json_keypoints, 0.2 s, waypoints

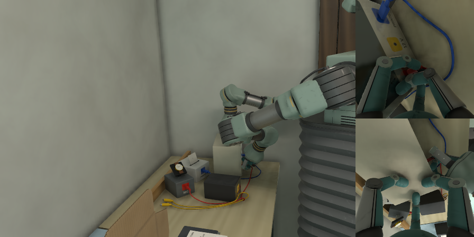R 574 -9 149, 2 1 -100, -91 42 -1, 31, tips 0 -23 133, 20 12 132, -19 15 133. L 528 -47 34, 58 -13 -80, -73 -52 -45, 21, tips 0 -26 98, 11 10 125, -7 13 123. Base. Camera -282 1076 625, 73 -65 -24, -68 -73 -8
{"right": {"points": [572.3, -10.6, 269.4, 597.3, -20.0, 149.7, 551.2, 1.4, 149.2], "thumb": [0.0, -22.6, 133.0], "index": [20.3, 12.0, 132.4], "middle": [-19.2, 14.5, 132.8]}, "left": {"points": [458.1, -32.4, 130.2, 513.0, -58.1, 24.7, 543.0, -36.9, 43.1], "thumb": [0.0, -25.8, 97.6], "index": [11.3, 9.8, 125.1], "middle": [-6.6, 13.4, 122.9]}, "base": [0.0, 0.0, 0.000]}

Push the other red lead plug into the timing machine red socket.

{"right": {"points": [581.5, -6.3, 257.4, 609.3, -19.3, 137.3, 553.6, 6.9, 137.4], "thumb": [0.0, -25.5, 137.0], "index": [29.6, 15.8, 139.3], "middle": [-21.3, 16.4, 136.8]}, "left": {"points": [457.7, -33.2, 129.4, 518.0, -54.5, 27.0, 536.9, -41.1, 38.6], "thumb": [0.0, -28.0, 98.3], "index": [7.3, 2.3, 128.1], "middle": [-5.1, 5.1, 127.4]}, "base": [0.2, 0.1, 0.000]}
